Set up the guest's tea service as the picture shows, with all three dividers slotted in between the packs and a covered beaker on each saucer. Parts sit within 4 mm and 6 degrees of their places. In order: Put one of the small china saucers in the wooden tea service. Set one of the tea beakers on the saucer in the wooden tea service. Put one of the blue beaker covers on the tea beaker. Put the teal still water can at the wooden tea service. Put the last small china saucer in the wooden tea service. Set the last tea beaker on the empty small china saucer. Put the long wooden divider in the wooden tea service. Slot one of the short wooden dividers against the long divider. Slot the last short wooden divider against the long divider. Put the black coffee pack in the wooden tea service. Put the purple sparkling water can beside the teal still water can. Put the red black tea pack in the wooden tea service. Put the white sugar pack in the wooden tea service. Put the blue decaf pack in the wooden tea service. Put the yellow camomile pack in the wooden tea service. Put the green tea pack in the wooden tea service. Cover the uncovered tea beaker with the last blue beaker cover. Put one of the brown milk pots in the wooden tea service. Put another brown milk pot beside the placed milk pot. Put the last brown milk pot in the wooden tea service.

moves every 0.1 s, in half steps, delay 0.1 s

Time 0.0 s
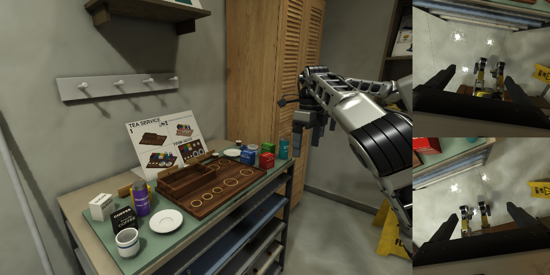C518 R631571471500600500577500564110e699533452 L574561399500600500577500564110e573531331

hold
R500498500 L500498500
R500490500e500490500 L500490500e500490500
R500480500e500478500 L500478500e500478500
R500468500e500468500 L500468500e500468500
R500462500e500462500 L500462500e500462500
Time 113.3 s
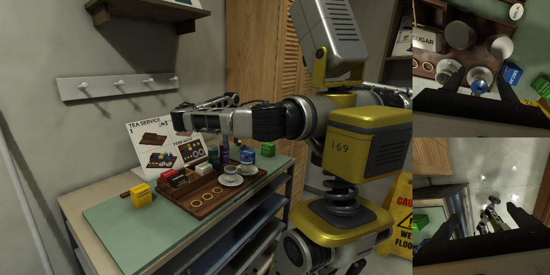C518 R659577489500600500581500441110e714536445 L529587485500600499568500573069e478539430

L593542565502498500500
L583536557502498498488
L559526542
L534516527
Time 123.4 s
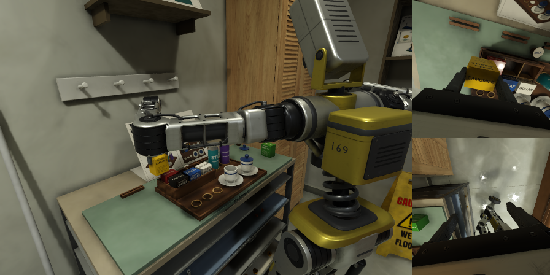C518 R659577489500600500581500441110e714537445 L451581440500600500571500570061e466534368

L591496589e488502581
L591500589e493504590
L589504587
L582520579
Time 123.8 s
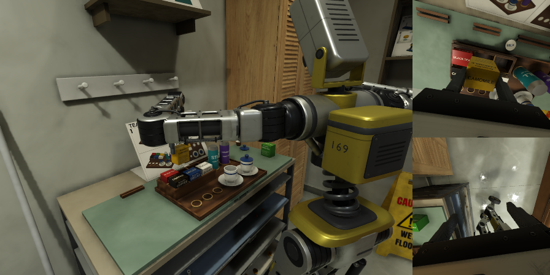C518 R659577489500600500581500441110e714537445 L471580459500600500571500570061e464535385

L569540566
L541550539
L516550513
L500532500
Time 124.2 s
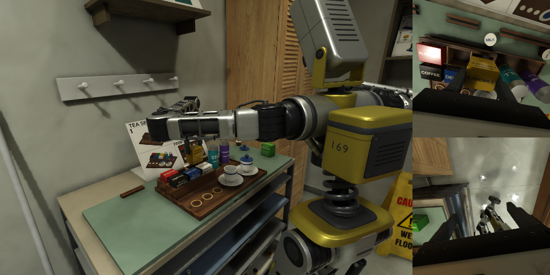C518 R659577489500600500581500441110e714537445 L483589470500600500571500570061e465538400

hold
hold
hold
hold
L498516500
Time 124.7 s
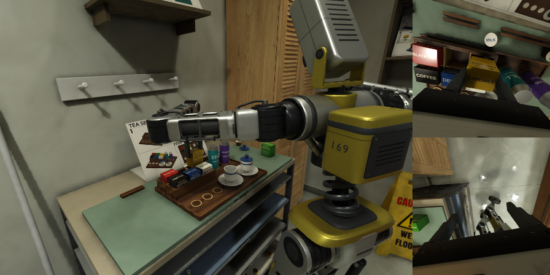C518 R659577489500600500581500441110e714537445 L483591470500600500571500570061e465539400

L498532502
L498542500500498500500
L500544500
L500540500
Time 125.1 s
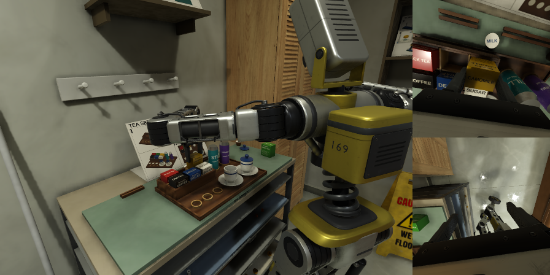C518 R659577489500600500581500441110e714537445 L482598470500600500571500571061e465541400

L500536500
L502524500
L502514500
hold
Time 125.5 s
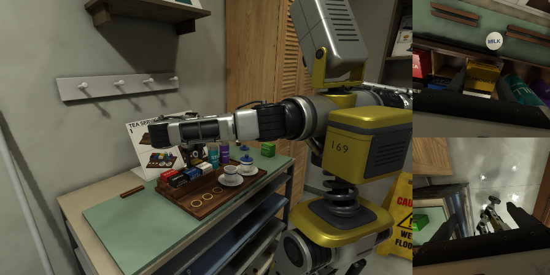C518 R659577489500600500581500441110e714537445 L482605470500600500571500571061e466543400

hold
hold
L500500500500500500509
hold
hold
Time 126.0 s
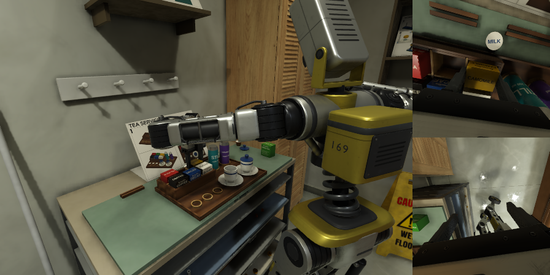C518 R659577489500600500581500441110e714537445 L482605470500600500571500571070e466543400

hold
L500488500
L500466500
L506442491e496476491
L517422473e494468480
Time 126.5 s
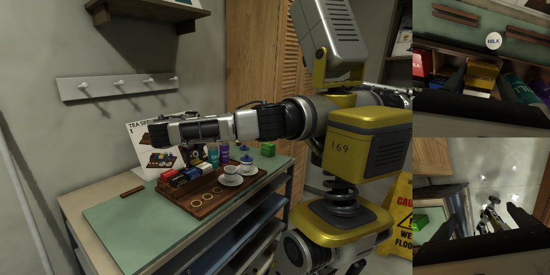C518 R659577489500600500581500441110e714537445 L482602470500600500571500571070e465542400

L532418451
L546428431
L552444418498500500531
L553452417
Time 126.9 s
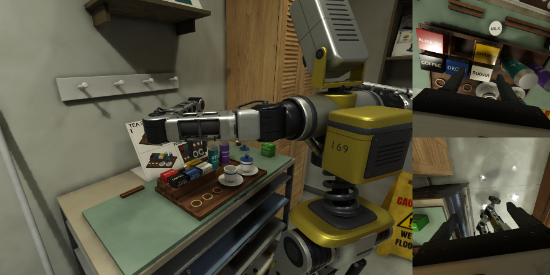C518 R659577489500600500581500441110e714537445 L489586461500600501571500571070e464537393

L547464428498500498522
L537476446
L523486466
L509494485500500500500
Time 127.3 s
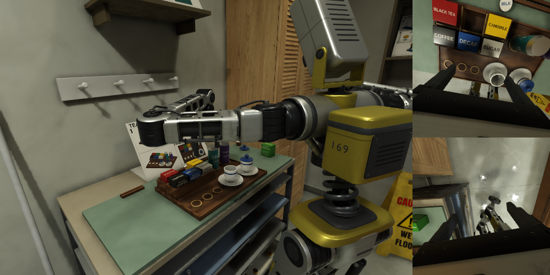C518 R659577489500600500581500441110e714537445 L498578446500600501571499570109e464534384

hold
hold
B500500501
B500500506
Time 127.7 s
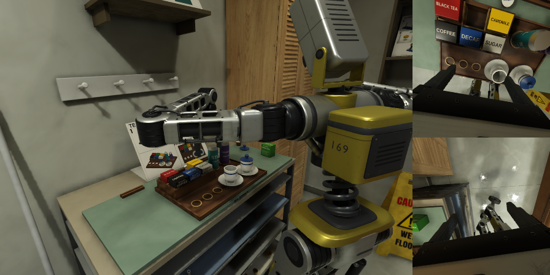C518 R659577489500600500581500441110e714537445 L500577444500600501571499571109e464534382

B500500514
B500500525
R498500502 B500500536
B500500546
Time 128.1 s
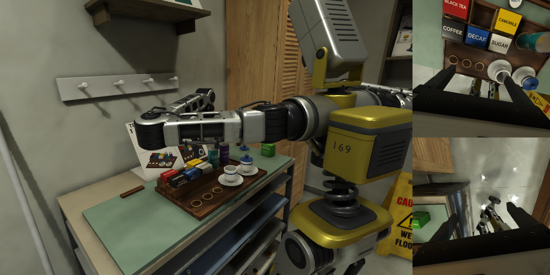C518 R654577493500600500584500446110e712537449 L497577439500600501567500574109e464534377

L498500498 B500500554
B500500562
B500500569
R498500500 B500500574
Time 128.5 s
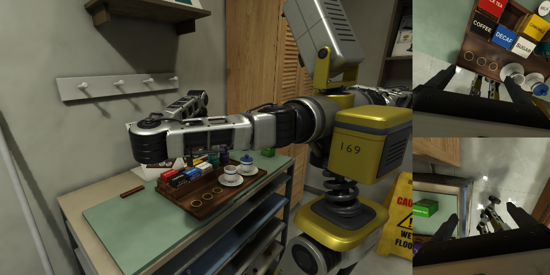C518 R636577501500600500592500461110e701536467 L490577422500600501554499584109e468534357

B500500578
B500500580
B500500581
B500500581
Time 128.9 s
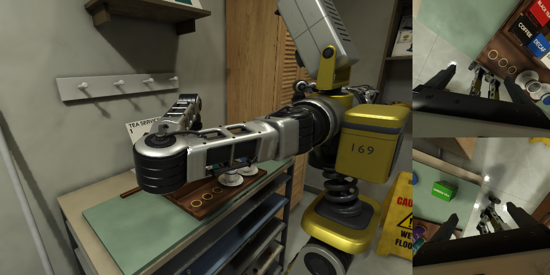C518 R609577508500600500599500483110e681536489 L486577397500600501533499594109e479534329

B500500579
B500500576
B500500571
B500500565
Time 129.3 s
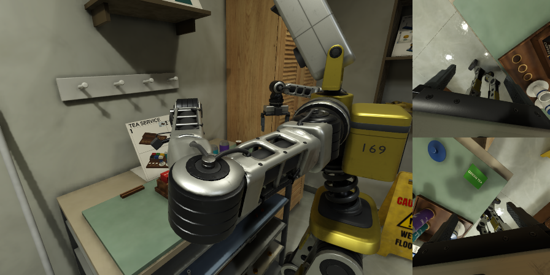C518 R582577508500600500600500506110e656536507 L488577371500600501510499599109e497534303

B500500558
B500500550
R502500500 B500500540
B500500530
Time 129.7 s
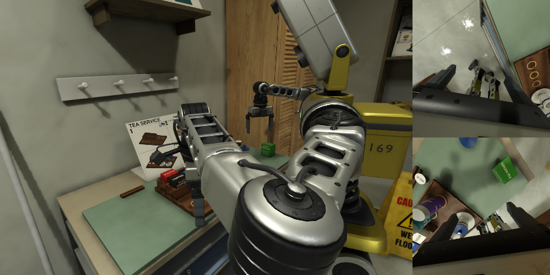C518 R563577504500600500597500522110e635536516 L493577354500600501494499600109e514534288

L500500502 B500500520
B500500509
R502500502 L500500502
hold
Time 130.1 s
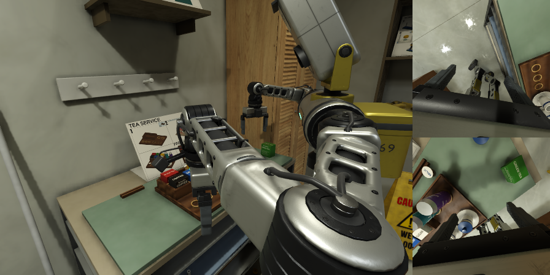C518 R558577503500600500596500527110e627536518 L494577349500600501489499599109e521534283

hold
hold
R505490505500516500500
R512482511500536500486
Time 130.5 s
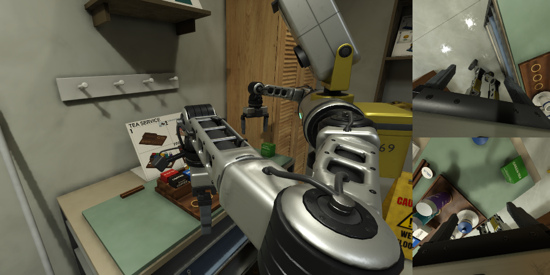C518 R558577503500600500597500526110e627537518 L494577350500600500489500599109e520534283

R521494518500562500500
R528512524500582500490
R532522526500592500500
R532524526500596500490e534532480
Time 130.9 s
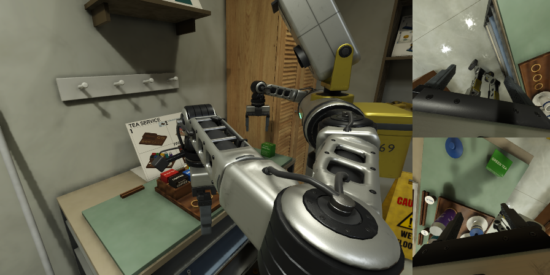C518 R563577507500600500597500477086e631540516 L494577350500600500489499599109e520534283

R532524526500596500500e532526480
R531524528500596500490
R533526529500596500500
R532526526500598500500e533502478
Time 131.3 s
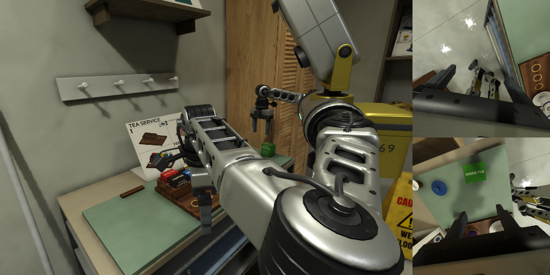C518 R570582513500600500559500419066e639545512 L494577349500600500489499599109e520534283

R532528526500596500500e531504477
R531530528500596500500e529508477
R531532528500596500500e527514477
R532532526500596500492e523514478
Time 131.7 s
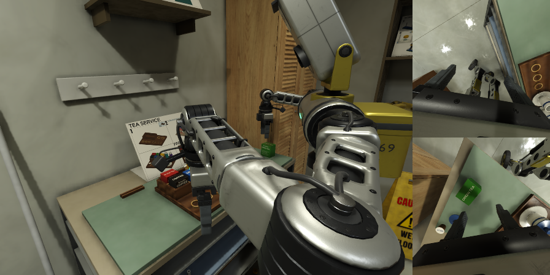C518 R577588519500600500492500400066e646547507 L494577350500600501489499599109e520534283

R532532526500594500500e523514478
R530530526500590498500e520510481
R522524521500572500500e513512484
R516516513502550500500
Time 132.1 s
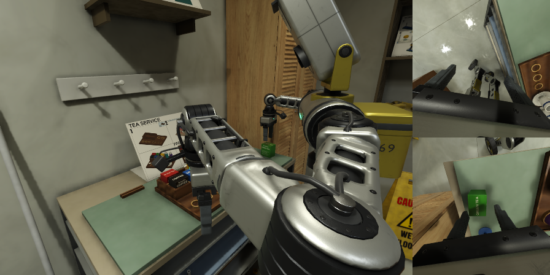C518 R583595524500600499432500427058e650549502 L494577350500600500489499599109e520534283

R507508505502526500500
hold
R500500500
hold
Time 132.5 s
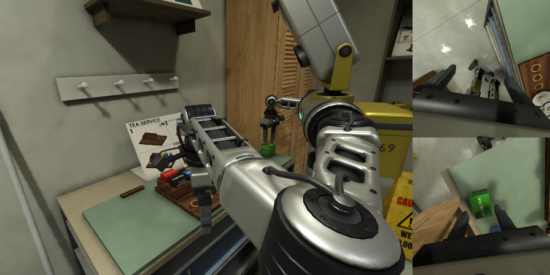C518 R584597526500600500420500440058e652550501 L494577350500600500489499599109e520534283

hold
R498520500
R498540502500498500500
R500548502
R500542500500498500497e498504500
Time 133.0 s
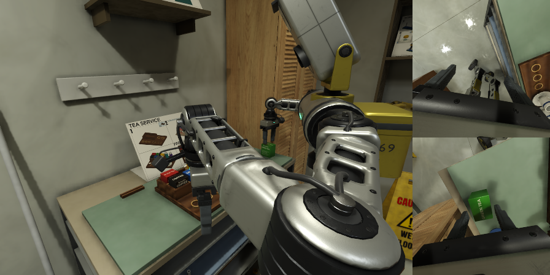C518 R584601526500600500421500439058e652550501 L494577349500600500489499599109e520534283

R500528498500500500496
R500512500
R500504500500500500497
hold
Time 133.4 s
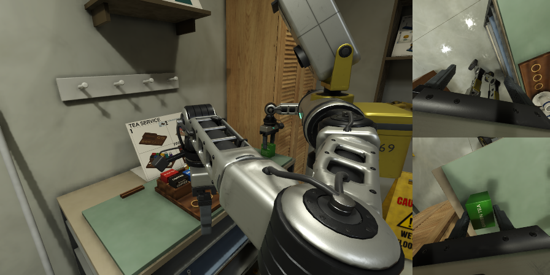C518 R584607526500600500421500439054e652550501 L494577350500600500489500599109e520534283

R500500500500500500497
hold
R500500500500500500497
hold
hold
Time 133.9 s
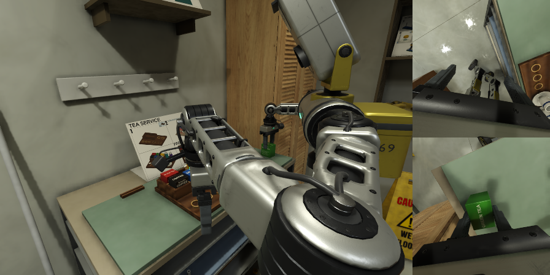C518 R584607526500600500421500439047e652550501 L494577350500600500489499599109e520534283

R498496500
R494472497500498500500
R483448491500494500500
R456432473500482500500e470490529
R427426457500470500500e446482549
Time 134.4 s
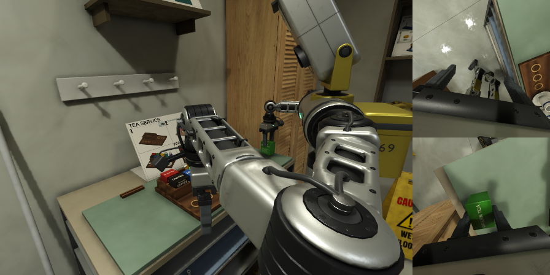C518 R583602525500600500422500437047e651549502 L494577350500600500489500599109e520534283

R410428448500462500500
R405430443500458500500
R404432441498458500500
R403432443498460500500
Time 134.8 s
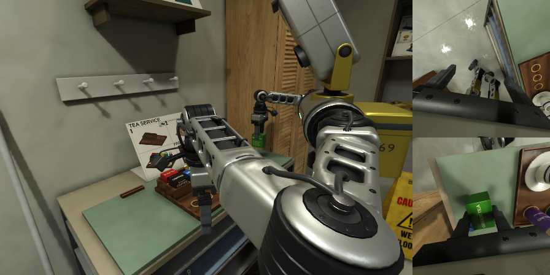C518 R565586515500600501441500419047e637542513 L494577350500600500489500599109e520534283

R401436442500458500500
R400440440500456500500
R396450437500456502500
R392462436498456502500e379430495
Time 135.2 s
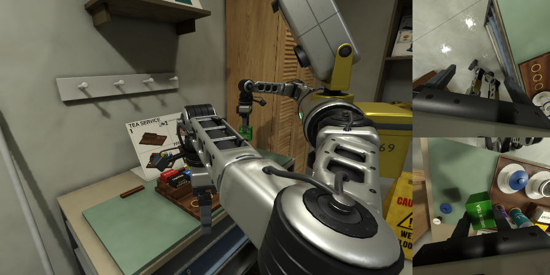C518 R544572502501600500469501405047e613527521 L494577350500600500489500599109e520534283

R390476436500454500500
R389486434500452500500
R387496431500452502500
R387500433500452502500
